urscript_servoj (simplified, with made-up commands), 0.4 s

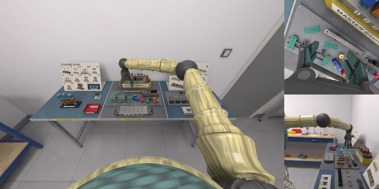R joints 96 18 76 71 -80 -80 45, 898 6 120, 0 0 -100, 11 -99 0, 82. Torso joints 686. Head -10 42. Camera 133 -15 683, 73 -13 -67, -17 -99 0
servoj([1.6832, 0.3072, 1.3238, 1.2384, -1.4002, -1.4021, 0.7915])
rq_move(68)
set_torso([0.686])
set_head([-0.1695, 0.7331])

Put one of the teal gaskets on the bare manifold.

servoj([1.6281, 0.2946, 1.2951, 1.2221, -1.4332, -1.3398, 0.7920])
set_torso([0.684])
